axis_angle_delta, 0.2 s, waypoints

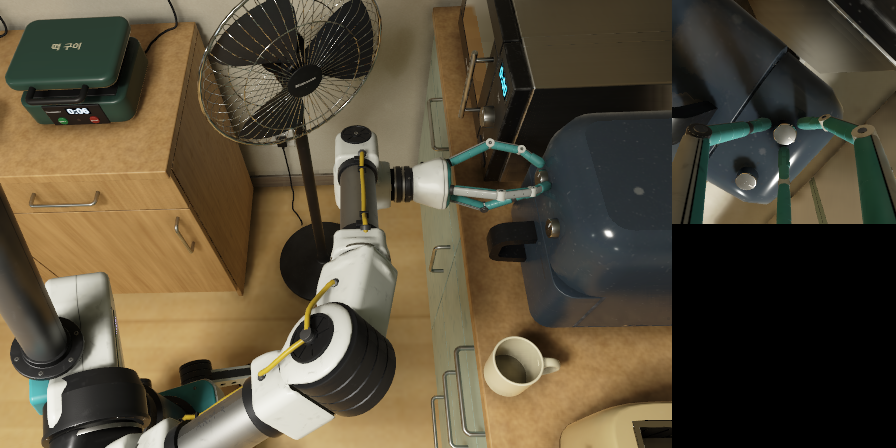R 850 49 1050, 96 -29 0, 4 12 99, 39, tips 0 -25 199, 23 13 199, -22 13 199. Camera 438 -330 1775, 9 49 -87, 96 -29 -6

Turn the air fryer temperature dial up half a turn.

position: 0.0 0.0 0.0; rotation: 0.57 0.82 0.07 0.3; gripper: 2.3; thumb: 0.0 0.9 0.0; index: -0.7 -0.4 0.0; middle: 0.7 -0.5 0.0
